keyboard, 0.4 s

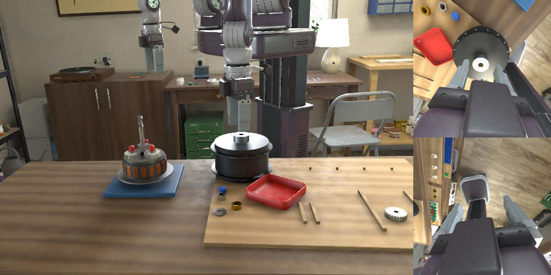R -195 165 1292, 0 100 0, -45 0 89, 94. L 72 265 882, 0 100 0, -30 0 95, 58. Base. Camera 412, -1 32 95, 100 4 0

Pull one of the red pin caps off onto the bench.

R> w1 L> a64 r55 s6 e3 x9
